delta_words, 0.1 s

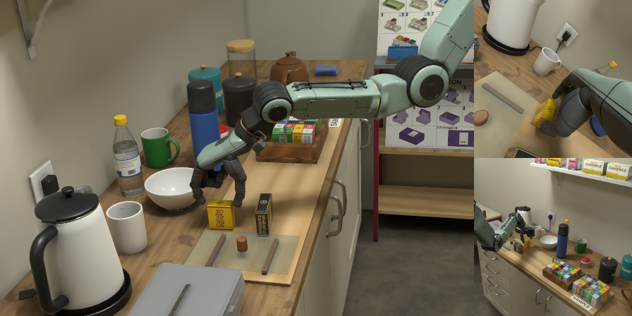R -99 691 1270, -4 100 1, -98 -4 22, 40, tips 19 15 148, 20 97 150, 8 52 89, -13 48 79. Camera 776, -4 42 91, 100 9 0

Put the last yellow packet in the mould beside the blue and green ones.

R down 5 tipaway 0 close 8t500506500i500495500m500500500r500500499
